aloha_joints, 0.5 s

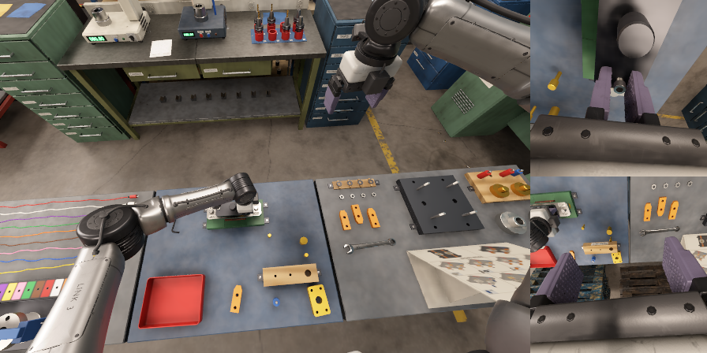R joints 108 49 -95 96 103 -97 48, 536 -275 1377, 0 0 -100, 0 -100 0, 94. L joints 64 15 -99 84 66 -73 -21, 478 11 969, 0 0 -100, 99 -11 0, 19. Torso joints 561. Base. Camera 223 -12 1691, 45 -9 -89, -19 -98 0
[1.118, 0.255, -1.736, 1.460, 1.147, -1.265, -0.372, 0.20, 1.890, 0.847, -1.659, 1.681, 1.797, -1.699, 0.839, 1.00, 0.561, 0.000, 0.000, 0.000]

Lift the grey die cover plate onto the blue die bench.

[1.118, 0.255, -1.736, 1.460, 1.147, -1.266, -0.372, 0.77, 1.890, 0.847, -1.659, 1.681, 1.797, -1.699, 0.839, 1.00, 0.561, 0.000, 0.000, 0.000]
